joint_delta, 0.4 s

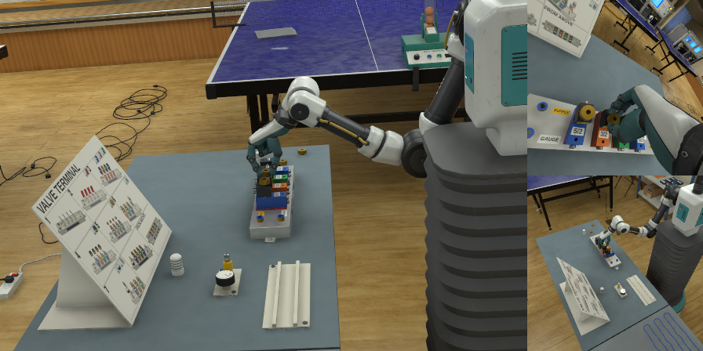R joints 20 3 104 -7 -86 15, 524 -269 110, 2 1 -100, 96 -29 1, 15, tips 13 31 124, 23 59 125, 3 63 125, -10 42 56, -22 42 51. Torso joints 372. Base. Camera 370 1517 795, 8 -93 -36, -99 -6 -9

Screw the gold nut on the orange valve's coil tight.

R514456464369491619485t509534485i497485494m502481491r500500500l500500500 B500500500
